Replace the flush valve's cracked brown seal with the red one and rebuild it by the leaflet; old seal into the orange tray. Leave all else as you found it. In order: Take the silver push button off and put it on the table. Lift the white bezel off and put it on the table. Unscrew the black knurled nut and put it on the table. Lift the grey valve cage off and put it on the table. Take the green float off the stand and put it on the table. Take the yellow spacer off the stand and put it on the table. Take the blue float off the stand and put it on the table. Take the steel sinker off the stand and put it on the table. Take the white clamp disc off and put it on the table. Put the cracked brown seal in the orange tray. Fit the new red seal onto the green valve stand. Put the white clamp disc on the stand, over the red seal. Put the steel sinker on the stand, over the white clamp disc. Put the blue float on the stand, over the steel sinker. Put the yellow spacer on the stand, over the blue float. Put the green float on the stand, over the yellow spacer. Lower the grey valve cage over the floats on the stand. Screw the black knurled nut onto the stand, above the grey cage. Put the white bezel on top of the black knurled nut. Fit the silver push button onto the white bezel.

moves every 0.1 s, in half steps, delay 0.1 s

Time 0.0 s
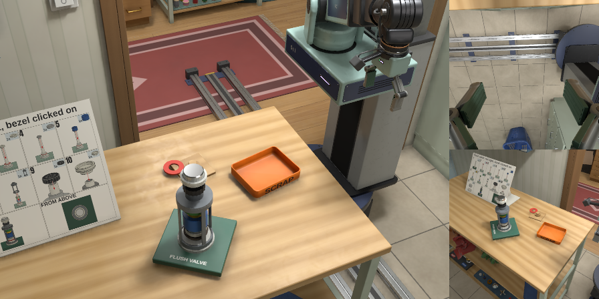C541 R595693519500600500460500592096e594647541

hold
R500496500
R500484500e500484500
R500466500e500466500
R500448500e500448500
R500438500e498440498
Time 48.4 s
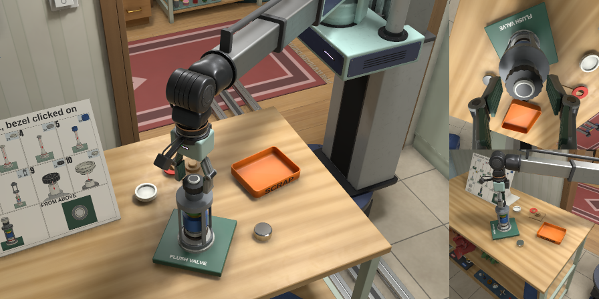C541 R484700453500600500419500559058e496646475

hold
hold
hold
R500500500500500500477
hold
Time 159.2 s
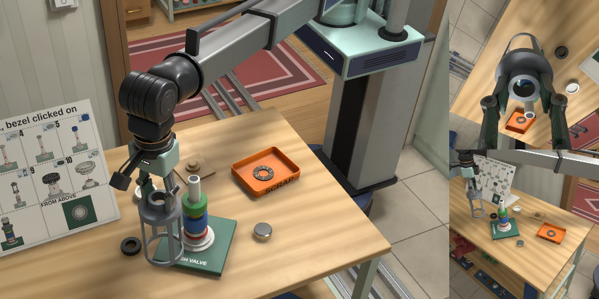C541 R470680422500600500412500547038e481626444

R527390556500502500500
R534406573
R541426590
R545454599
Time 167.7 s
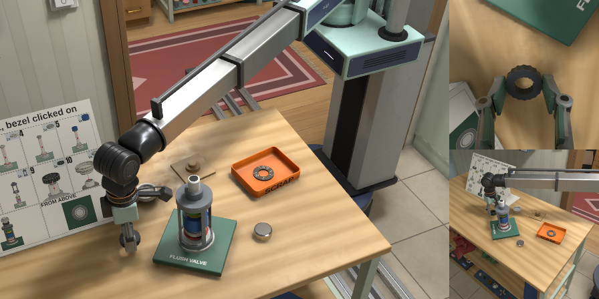C541 R446741449500600500526500403047e461683469

R508376500500476500500
R514372501500472500500
R523374502500472500500
R533378504500472500500
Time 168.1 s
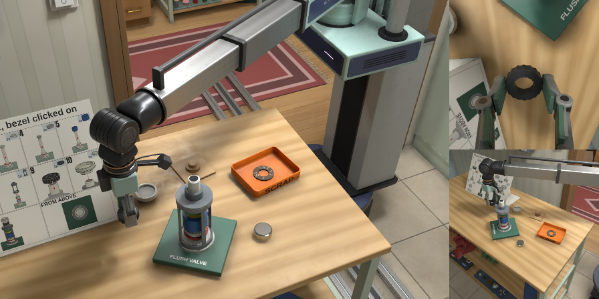C541 R448718449500600500541500409047e462665470

R543382504500472500500
R560390505500472500500
R577402508500472500500
R597422508502472500500
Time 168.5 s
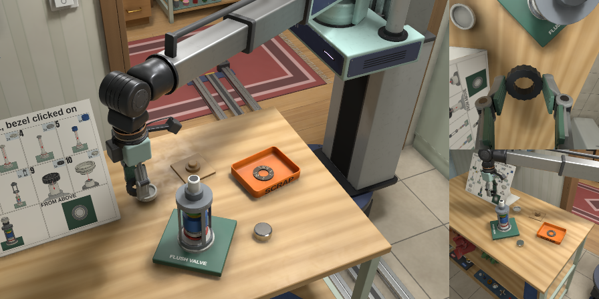C541 R456698450500600500555500417047e469646471

R610444510502472500500
R614472509500472500500
R608492510500476498500
R583514509500484498500
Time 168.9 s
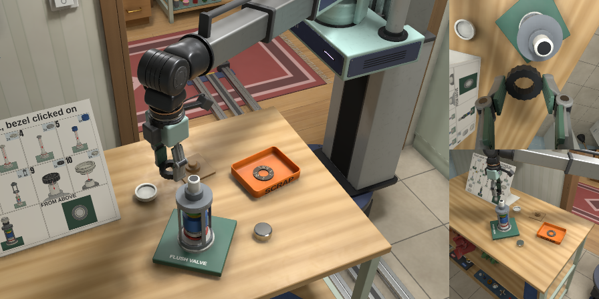C541 R475689452499600500569500427047e485636473

R554526504
R527524501500496500500
R510514500
hold
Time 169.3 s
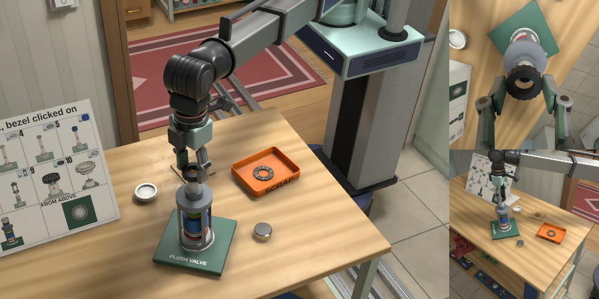C541 R484692453500600500573500431047e495639475

hold
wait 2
R500506500
R500516500
R500524500
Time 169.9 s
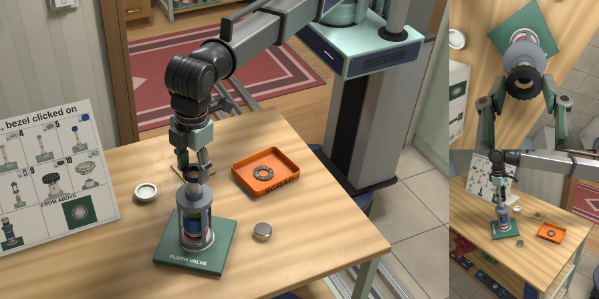C541 R484693453500600500573500431047e496640475

R500526500
R500526500
R500530500
R500530500
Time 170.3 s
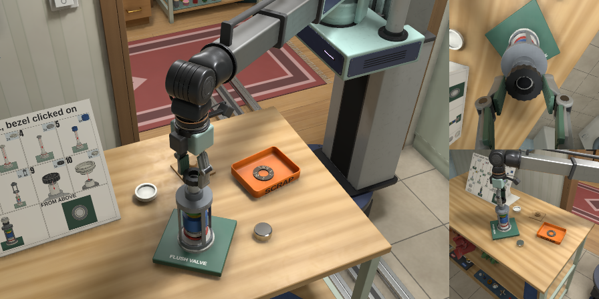C541 R484696453500600499573500431047e496643475

R500524502
R500524502
hold
hold
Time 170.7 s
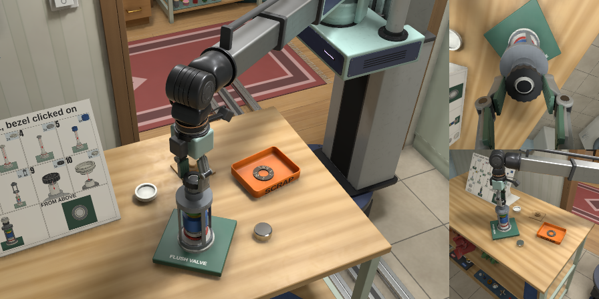C541 R484698453500600499573500431047e496645475

hold
hold
R500502502500546500500
R500502502500592500500
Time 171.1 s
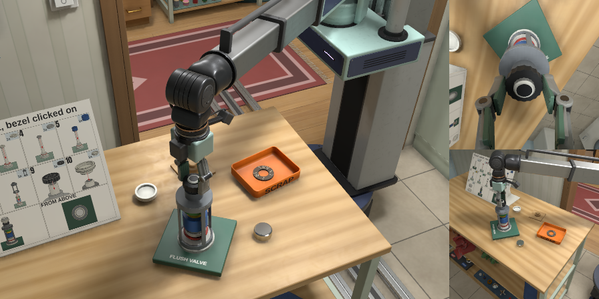C541 R484700453500600500573500431047e496646475

R502504502500626500500
R502504502500634500500
R502504502500638498500
R502502502500638498500
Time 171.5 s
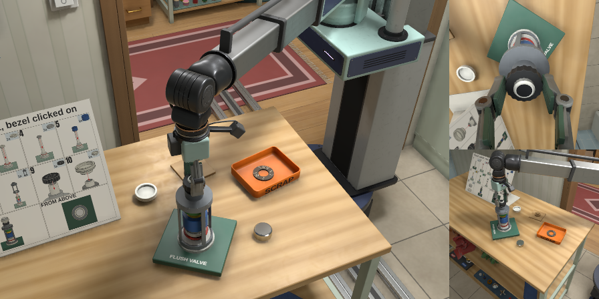C541 R484700453500600500529500404047e496646475

R502502502500640498500
R502502502500638500500
R502502502500638500500
R502502500500638500500
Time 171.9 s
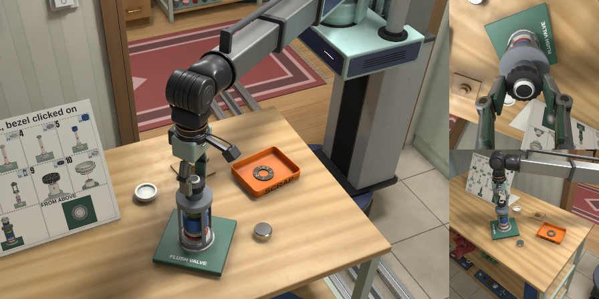C541 R484700453500600500441500419047e496646475

R500502500500640500500
R500502500500638500500
R500502500500638500500
R500502500500638500500
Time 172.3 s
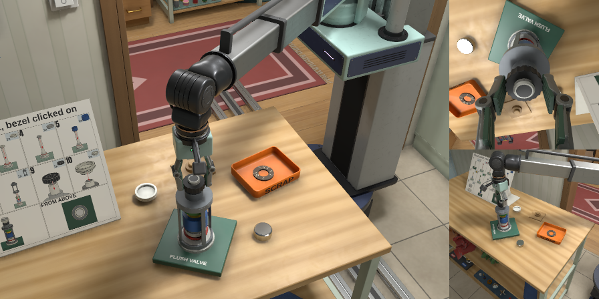C541 R484700453500600500402500478047e496647474

R500502500500638500500
R500502500500638500500
R500502500500638500500
R500502500500638500500
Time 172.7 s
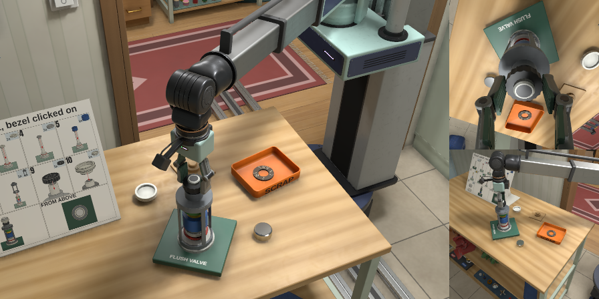C541 R484700453500600500424500565047e496647474

R500502500500638500500
R500502500500638500500
R500502500500636500500
R498502502500636500500
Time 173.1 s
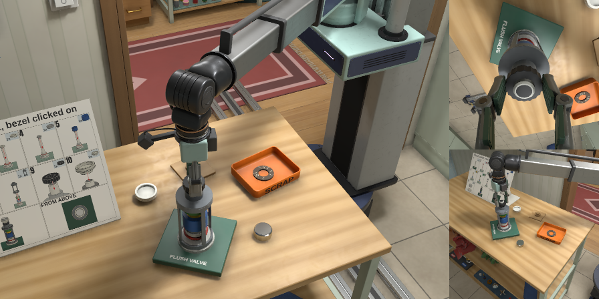C541 R484700453500600500496500600047e496647474

R498502502500638500500
R498502502500638500500
R500502502500638500500
R500502502500638500500
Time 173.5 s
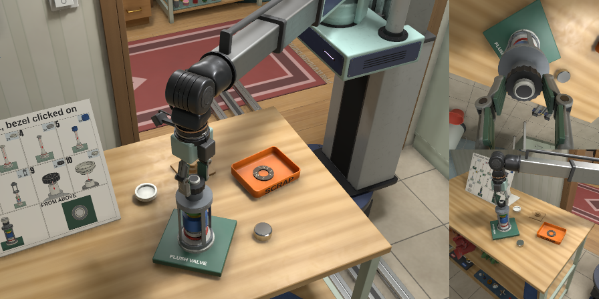C541 R484700453500600500563500578047e496647474

R500502502500638500500
R500502502500630500500
R500502502500592500500
hold
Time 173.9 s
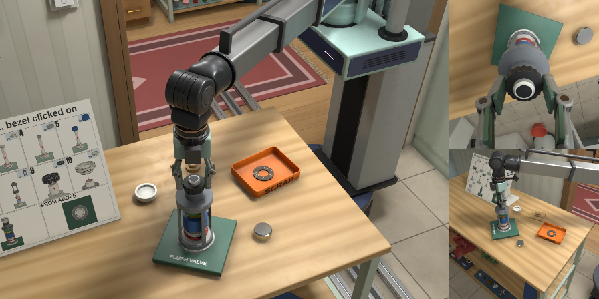C541 R484700453500600500600500498047e496647475

hold
hold
hold
R500500502
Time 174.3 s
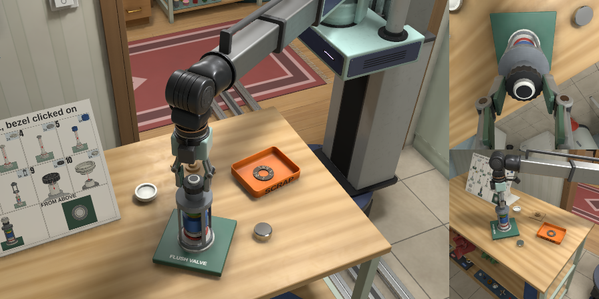C541 R484700453500600499597500477047e496647475

R500500502502500500511
hold
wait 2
R500498500
hold
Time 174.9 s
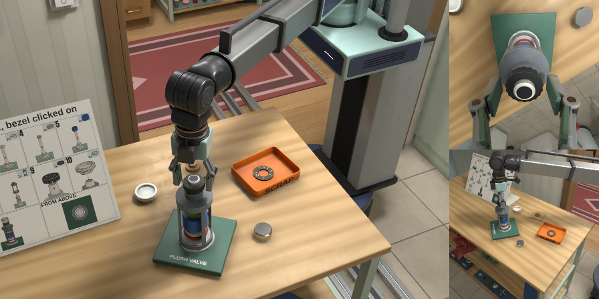C541 R484700453500600500597500477058e495647474

R500498500500492500500
R500500500500454500500
R500500500500410500500
R500500500498380500500
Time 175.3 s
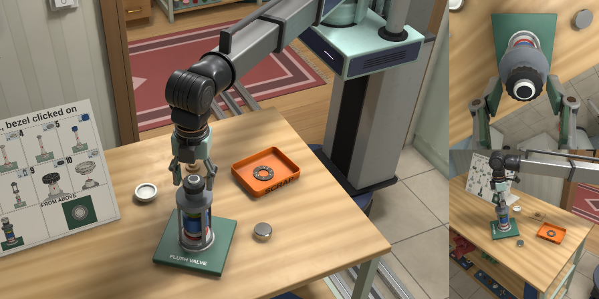C541 R484700453500600500599500484058e496647474

R500500500500368500500
R500500500500364500500
R500500500500362500500
R500500500500362500500
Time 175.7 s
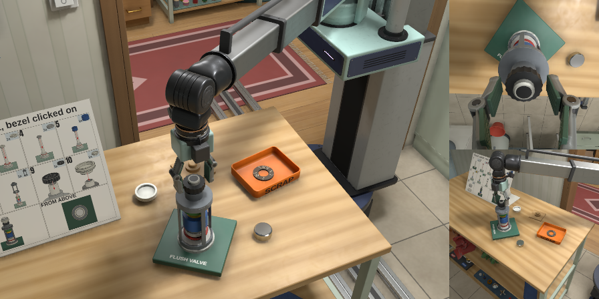C541 R484700453500600500588500547058e496647474

R500500500500362500500
R500500500500364500500
R500500500500364500500
R500500500500362500500
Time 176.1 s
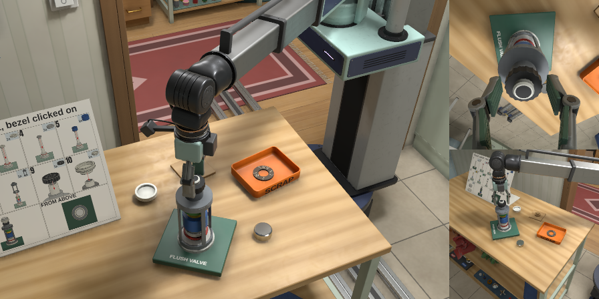C541 R484700453500600500515500599058e496647475

R500500500500362500500
R500500500500362500500
R500500500500364500500
R500500500500362500500
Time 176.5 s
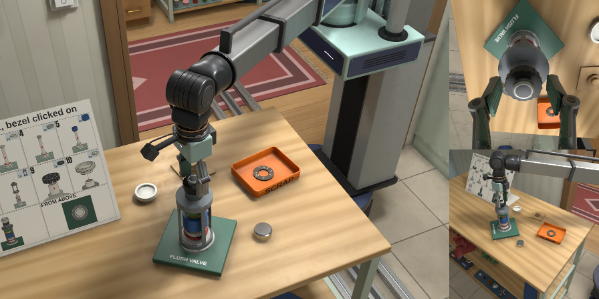C541 R484700453500600500438500578058e496647475

R500500500500362500500
R500500500500362500500
R500500500500364500500
R500500500500364500500
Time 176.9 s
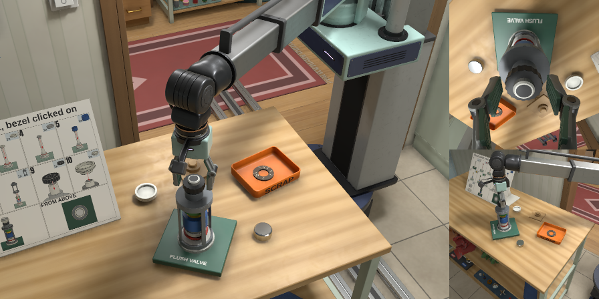C541 R484700453500600500400500508058e496647475

R500500500500362500500
R500500500500362500500
R500500500500362500500
R500500500500364500500
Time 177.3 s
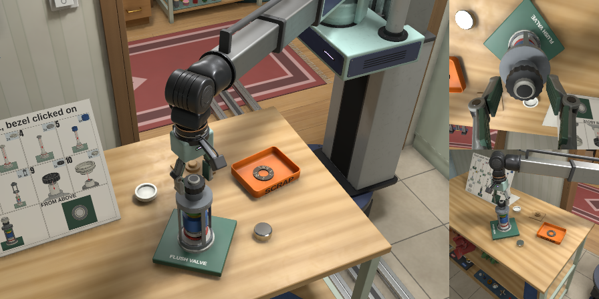C541 R484700453500600500426500432058e495647475

R500500500500364500500
R500500500500362500500
R500500500500362500500
R500500500500362500500
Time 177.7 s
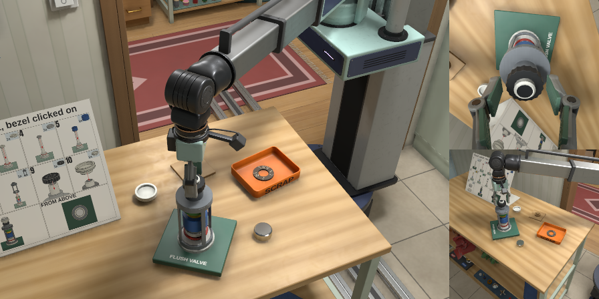C541 R484700453500600500499500400058e495647474

R500500500498370500500
R500500500498408500500
hold
R500500500500484500500
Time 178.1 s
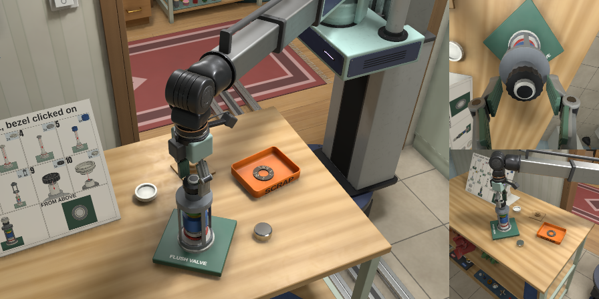C541 R484700453500600500568500426058e496647475

hold
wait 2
R500500500500500500477
hold
hold
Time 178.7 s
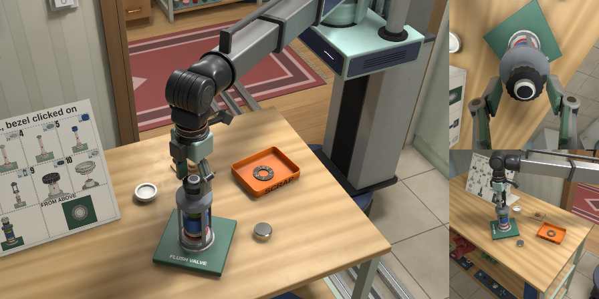C541 R484700453500600500573500431058e496647475

hold
hold
hold
R500500500500526500500
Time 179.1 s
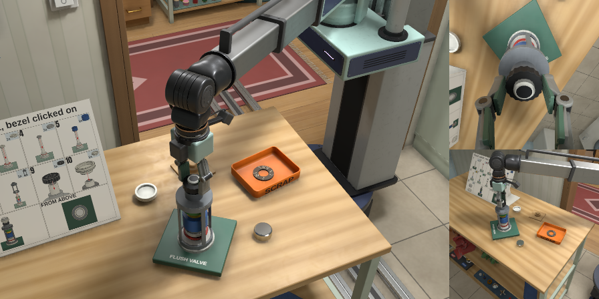C541 R484700453500600500573499431047e496646475

R500502500500568500500
R500502500500608500500
R500502500500628500500
R500502500502636500500
